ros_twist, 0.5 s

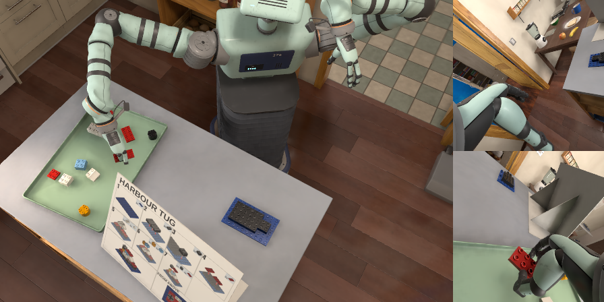R 427 -514 59, -2 1 -100, 96 28 -2, 16, tips 14 19 91, 14 58 91, 5 37 54. L 382 158 334, 0 0 -100, -91 -42 0, 81, tips 13 10 103, 18 -89 104, 3 -90 105. Base. Camera 1121 -257 1199, -51 6 -86, 11 99 0

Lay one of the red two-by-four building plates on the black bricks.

right_twist: {linear: {x: 0.121, y: 0.201, z: 0.001}, angular: {x: 0.04, y: 0.05, z: 0.38}}
right_gripper: {position: 0.001}
right_thumb: {thumb_x: 0.000, thumb_y: 0.000, thumb_z: 0.000}
right_index: {index_x: 0.000, index_y: 0.000, index_z: 0.000}
right_middle: {middle_x: 0.000, middle_y: 0.002, middle_z: -0.003}
left_twist: {linear: {x: 0.001, y: 0.000, z: 0.000}, angular: {x: 0.00, y: 0.00, z: 0.00}}
left_gripper: {position: 0.081}
left_thumb: {thumb_x: 0.000, thumb_y: 0.000, thumb_z: 0.000}
left_index: {index_x: 0.000, index_y: 0.000, index_z: 0.000}
left_middle: {middle_x: 0.000, middle_y: 0.000, middle_z: 0.000}
cmd_vel: {linear: {x: 0.000, y: 0.000}, angular: {z: 0.000}}
